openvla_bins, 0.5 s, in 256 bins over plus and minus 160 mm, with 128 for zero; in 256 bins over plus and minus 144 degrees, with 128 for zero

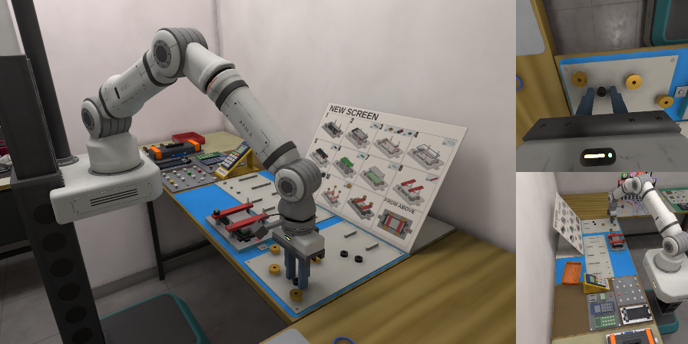R 82 223 703, 3 93 36, -55 -29 79, 30. Base. Camera 1305, -3 -93 -37

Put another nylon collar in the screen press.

126 116 125 128 128 128 30 128 128 128
